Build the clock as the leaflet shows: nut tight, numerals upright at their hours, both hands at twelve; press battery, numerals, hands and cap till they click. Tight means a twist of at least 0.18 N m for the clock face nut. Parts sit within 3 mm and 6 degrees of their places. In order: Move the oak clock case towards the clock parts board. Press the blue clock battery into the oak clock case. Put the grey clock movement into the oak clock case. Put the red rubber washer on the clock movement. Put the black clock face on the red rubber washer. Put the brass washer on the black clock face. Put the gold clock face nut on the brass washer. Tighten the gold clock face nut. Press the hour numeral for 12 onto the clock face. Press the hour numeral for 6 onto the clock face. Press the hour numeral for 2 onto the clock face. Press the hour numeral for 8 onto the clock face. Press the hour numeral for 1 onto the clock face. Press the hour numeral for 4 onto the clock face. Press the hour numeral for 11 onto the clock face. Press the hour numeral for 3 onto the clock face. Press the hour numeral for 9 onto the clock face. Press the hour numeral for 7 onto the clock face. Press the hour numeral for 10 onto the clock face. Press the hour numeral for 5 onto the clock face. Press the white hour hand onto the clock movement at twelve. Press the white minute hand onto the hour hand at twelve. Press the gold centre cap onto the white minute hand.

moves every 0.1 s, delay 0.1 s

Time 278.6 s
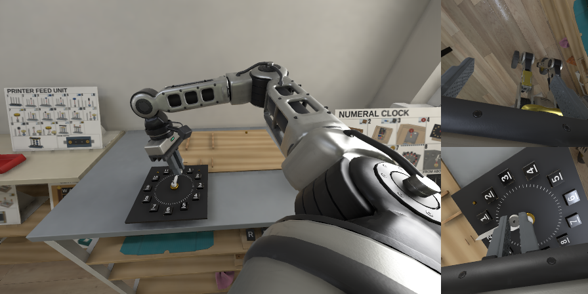C535 R465583333521598496478500402015e525520343 L393531227500600500565500576110e398505161 E451534

R493507496
hold
hold
R501503500
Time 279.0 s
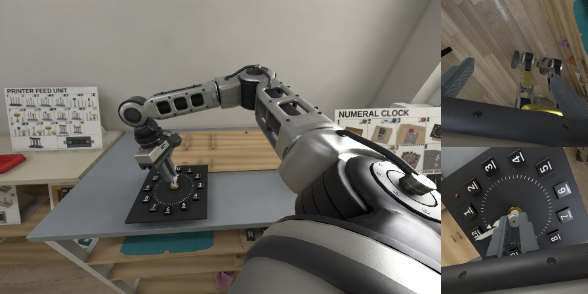C535 R461586330521598496479500402015e520522343 L393531227500600500565500576110e398505161 E451534

R501506500
R501507500
R500506500
hold
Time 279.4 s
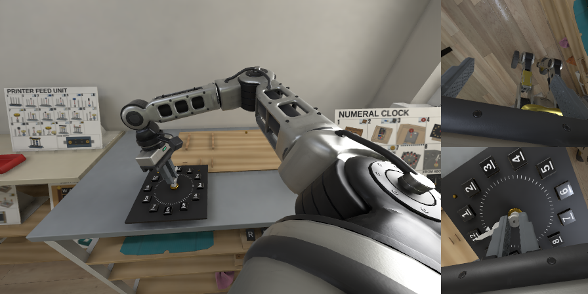C535 R462588330521598496479500402015e521523343 L393531227500600500565500576110e398505161 E451534

hold
hold
R500504500
R500508500
R501509500
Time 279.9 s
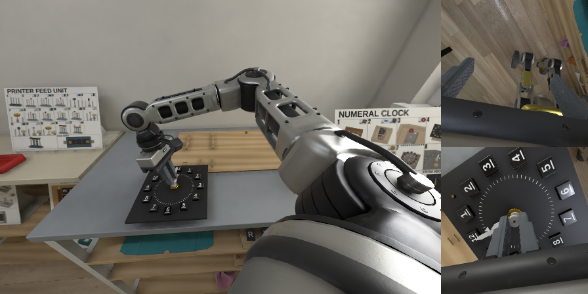C535 R461589330521598496479500402015e520523343 L393531227500600500565500576110e398505161 E451534

R500508500
hold
hold
hold
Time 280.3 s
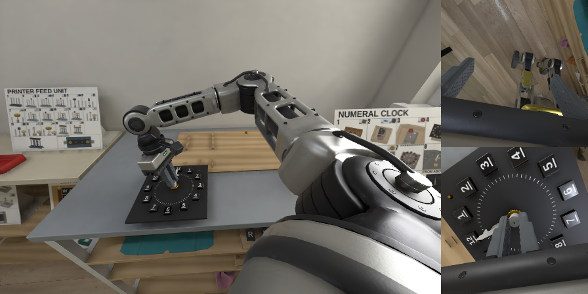C535 R461591330521598496479501402015e520524343 L393531227500600500565500576110e398505161 E451534

R501502500
R501500500
hold
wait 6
R501500500500501500514
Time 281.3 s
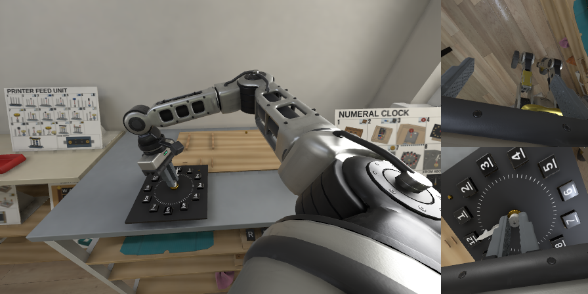C535 R462591330520598496479500402015e520524343 L393531227500600500565500576110e398505161 E451534

R501500500500501500508
hold
hold
hold
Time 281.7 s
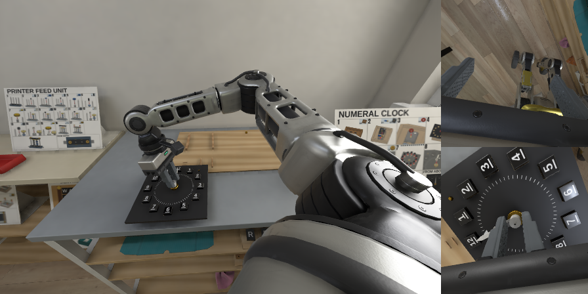C535 R462591330520598496479500402023e521524343 L393531227500600500565500576110e398505161 E451534

hold
R500490500
R502481502500498500500
R512479516501492501500e515488500
R523484533503485501500
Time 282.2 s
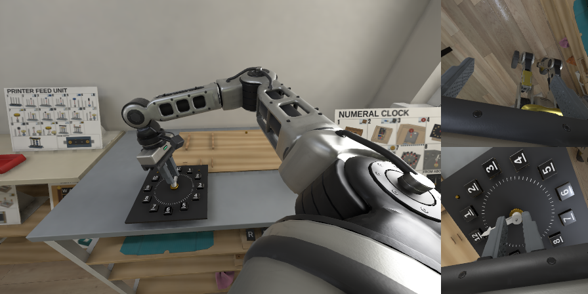C535 R463586331520598497482500402023e522523343 L393531227500600500565500576110e398505161 E451534

R533493546505480501500
R539502553505476500500
R541507556506474499500
R541508557506474498500e538507497
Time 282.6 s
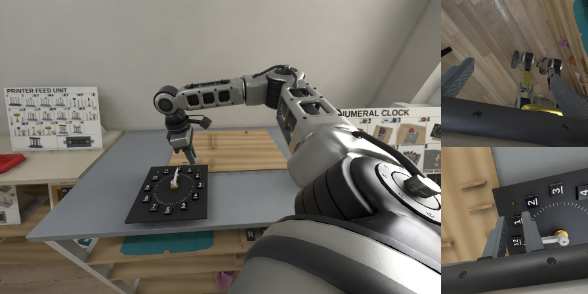C535 R478584352518598509513507401023e537522344 L393531227500600500565500576110e398505161 E451534

R541508557506474496500e535506495
R541507557507474496500e532508494
R541507557507475495500e530509493
R541507557507475494500e525508493
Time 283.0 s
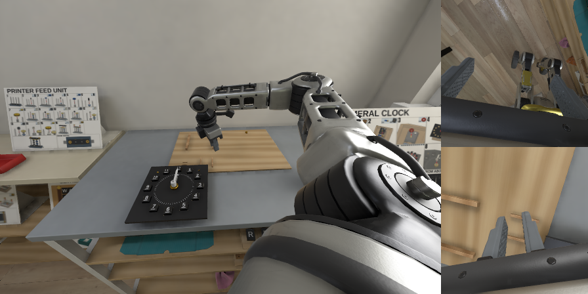C535 R496587377516596525551514415023e553525342 L393531227500600500565500576110e398505161 E451534

R541507557507475493500
R541506557508475492500
R541507557508476491500
R540507557508476491500
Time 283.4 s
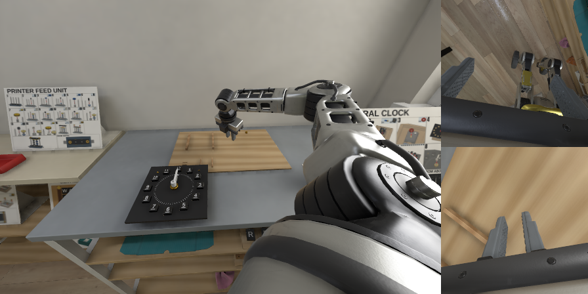C535 R514590402514590540580514441023e563529339 L393531227500600500565500576110e398505161 E451534

R539507555507477490500
R537507552507479490500
R529507545507483491500e491501504
R522508535505488493500
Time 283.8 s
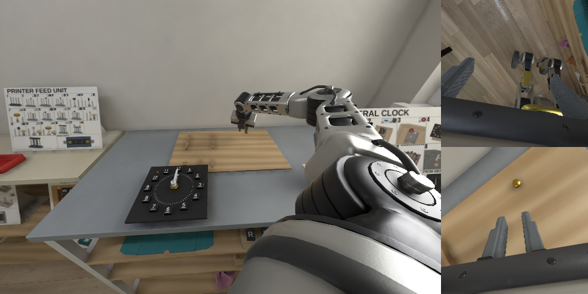C535 R531594425512584553596505471023e565532338 L393531227500600500565500576110e398505161 E451534

R514509526504493496500
R508510518503496498500
R502506510
hold
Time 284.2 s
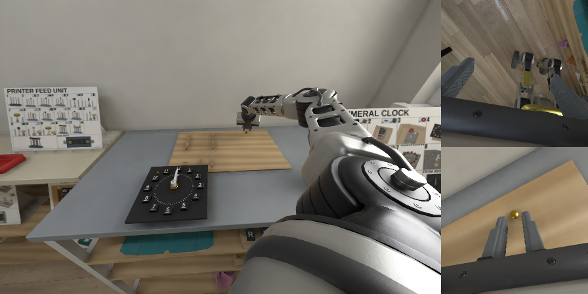C535 R536598435511581558598500481023e560533340 L393531227500600500565500576110e398505161 E451534

R499500500500500500500
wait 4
R499500500
hold
hold
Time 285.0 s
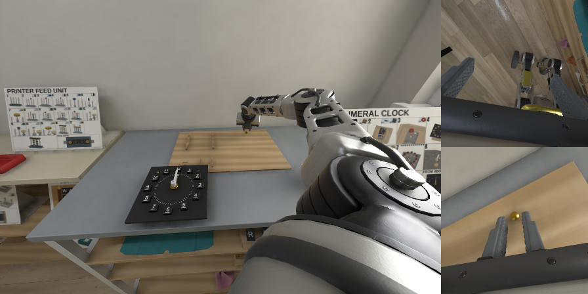C535 R536598436511581558598500481023e559534341 L393531227500600500565500576110e398505161 E451534

hold
R501506505
R501512509
R501513509
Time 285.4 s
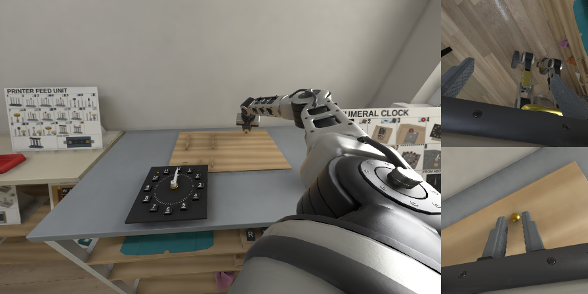C535 R536599437511581558598500481023e558534341 L393531227500600500565500576110e398505161 E451534

R502511507
R502506505
hold
hold
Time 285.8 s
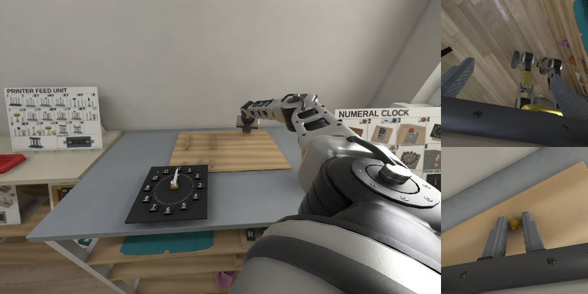C535 R537603440511581558598500481023e553537343 L393531227500600500565500576110e398505161 E451534

R500500499500500500478
R500500500
R500500500
hold
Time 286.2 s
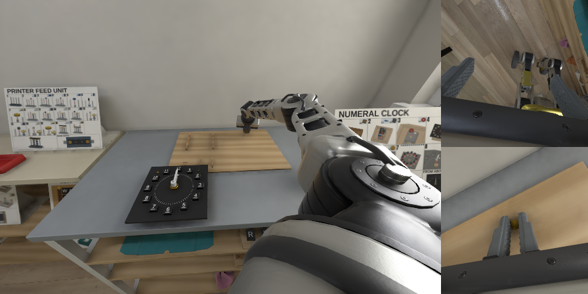C535 R537603440511581558598500481013e553537343 L393531227500600500565500576110e398505161 E451534

hold
hold
R499491498500499500500
R495483493
R486481479500498500500
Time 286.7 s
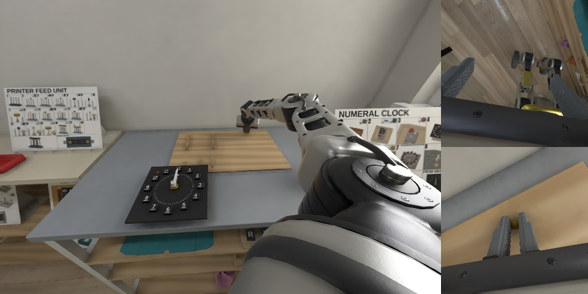C535 R536602439511581558598500482013e554536342 L393531227500600500565500576110e398505161 E451534

R475483465499496500500
R468487454499495500500
R463490448499495500500
R460492445499495500500e515497491
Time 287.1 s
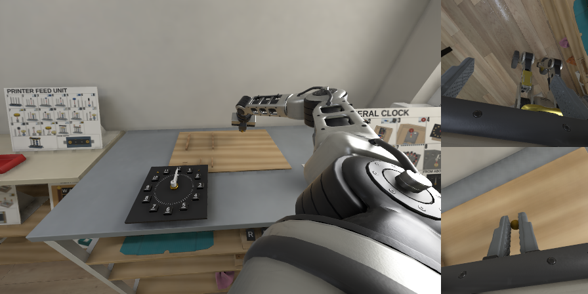C535 R527594425508581558599500487013e565533338 L393531227500600500565500576110e398505161 E451534

R459493444499495500500
R460493443499494500500
R460493443499494500500
R460493444499494500500
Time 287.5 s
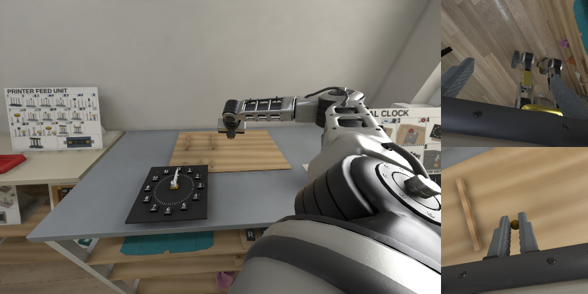C535 R511591404504581558600500494013e570532336 L393531227500600500565500576110e398505161 E451534

R459493444499494500500e482492508
R459493443499494500500e477487510
R460493443499494500500
R460494443500495499500
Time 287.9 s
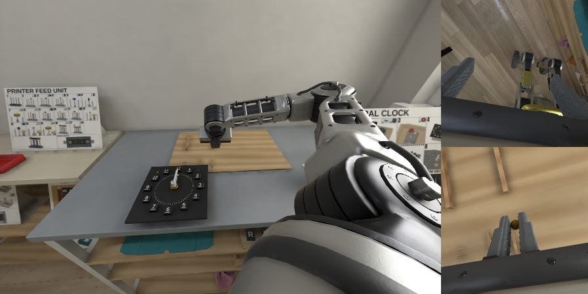C535 R492587376497581558600500504013e564529339 L393531227500600500565500576110e398505161 E451534

R460494444500495499500
R460493444499494500500
R461493445499494500500e446483505
R466497452500495500500
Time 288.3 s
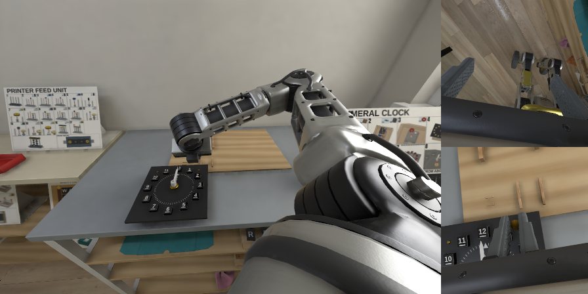C535 R474583351493581558599500512013e545523343 L393530227500600500565500576110e398505161 E451534

R472500461500496500500
R481505473500497500500
R488508483500498500500
R494506492
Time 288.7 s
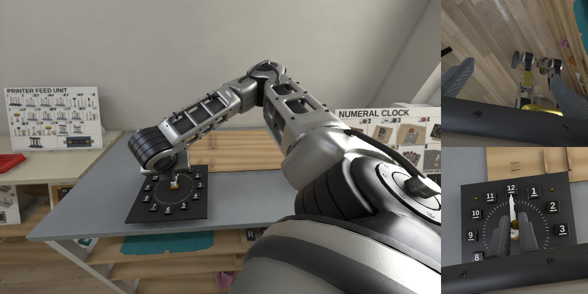C535 R462583334489581558598500518013e524520343 L393531227500600500565500576110e398505161 E451534

hold
hold
R500500500
hold
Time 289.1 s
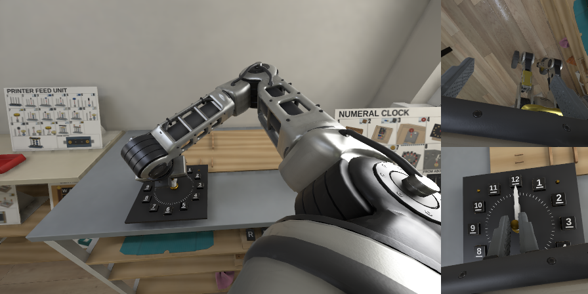C535 R461585332489581558598500519013e522520343 L393531227500600500565500576110e398505161 E451534

R500501500
R501504500
R501506501
R500506501
R500504500
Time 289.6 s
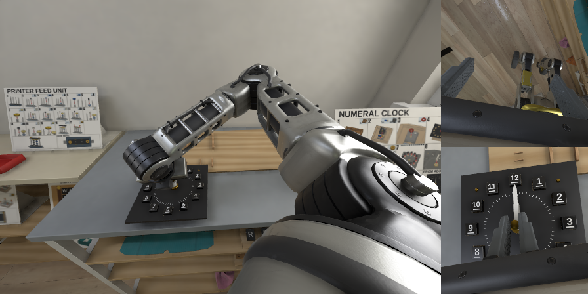C535 R461587332489581558598500519013e522521343 L393531227500600500565500576110e398505161 E451534

hold
hold
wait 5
R501502500
R501505500
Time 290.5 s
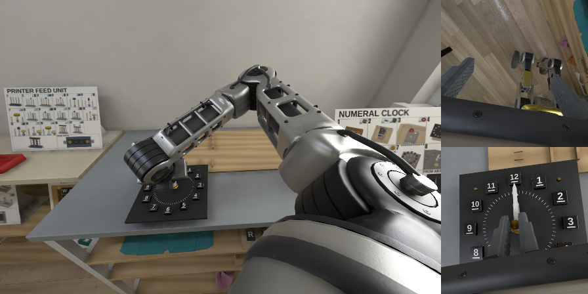C535 R461587332489581558598500519013e521522343 L393531227500600500565500576110e398505161 E451534

R501506500
R501508500
hold
hold
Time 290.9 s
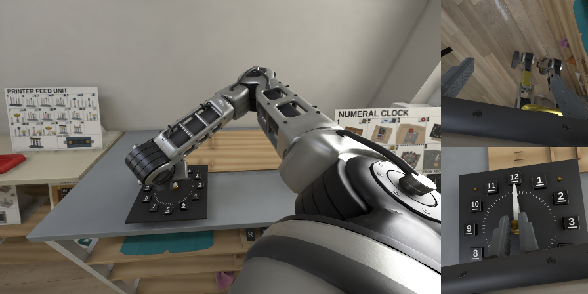C535 R461588332488580559598501519013e521522343 L393531227500600500565500576110e398505161 E451534

R501507499
hold
hold
R501503500
R501500500
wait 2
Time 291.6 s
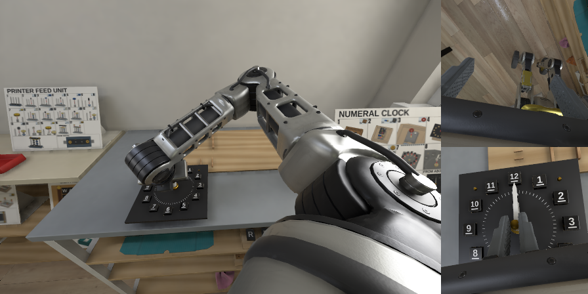C535 R461588332489581558598500519013e521522343 L393531227500600500565500576110e398505161 E451534

hold
hold
R500500500500500500515
R500500500500500500507
hold
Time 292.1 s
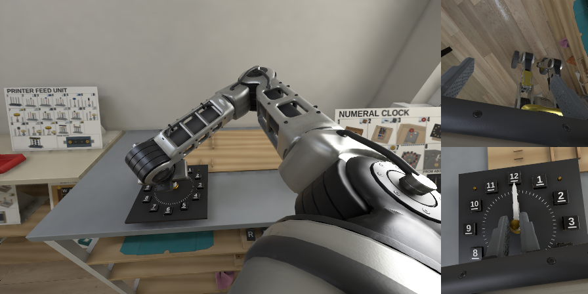C535 R461588332489581558598500519028e521522343 L393531227500600500565500576110e398505161 E451534

hold
hold
hold
R500490500
R501478500500500500540
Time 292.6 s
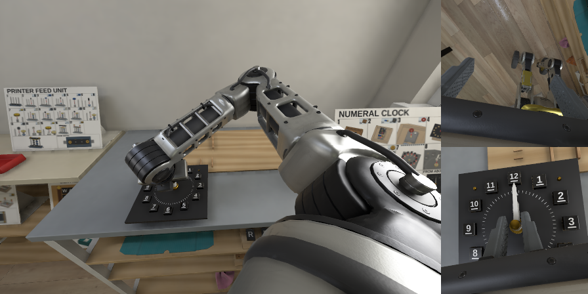C535 R461588332489581558598500519020e521522343 L393531227500600500565500576110e398505161 E451534

R505464499500500500540
R509454499500500500539e517476496
R513451500
R515454500
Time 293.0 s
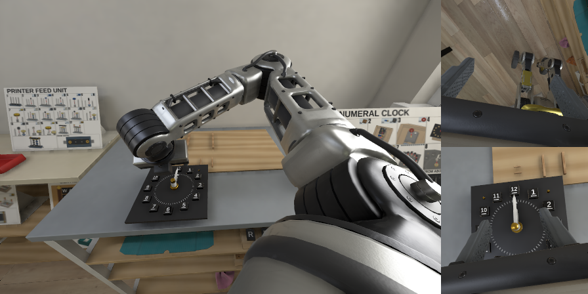C535 R463573332488581558598500519070e526515342 L393531227500600500565500576110e398505161 E451534

R512465500
R508477500
R504489500
hold
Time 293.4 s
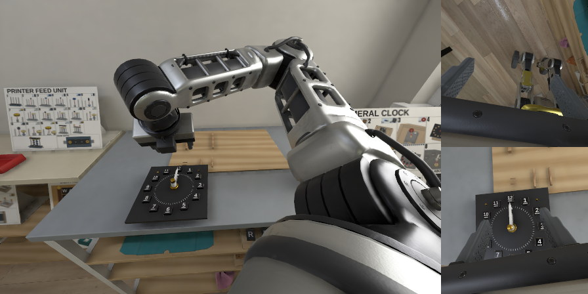C535 R469557332488581558598500519070e534509341 L393531227500600500565500576110e398505161 E451534

hold
hold
hold
hold
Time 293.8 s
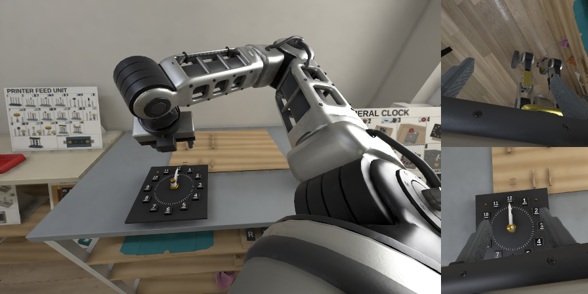C535 R469557332489581558598500519070e535509340 L393531227500600500565500576110e398505161 E451534

hold
hold
hold
hold
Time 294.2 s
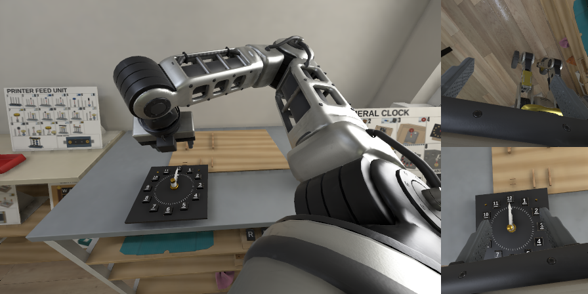C535 R469557332489581558598500519070e534509340 L393531227500600500565500576110e398505161 E451534

done
